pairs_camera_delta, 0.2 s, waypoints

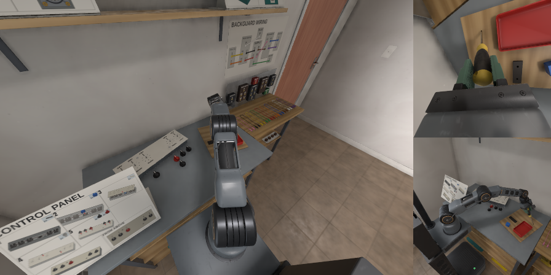R 100 -146 980, 28 38 88, 36 81 -46, 33. Base. Camera 751, 0 -71 -71

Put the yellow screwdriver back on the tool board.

position x=-30 y=+21 z=+12 rotation rx=-2.4 ry=-4.6 rz=+2.8 grip=-1 | base forward=+0 left=+0 turn_left=+0.0
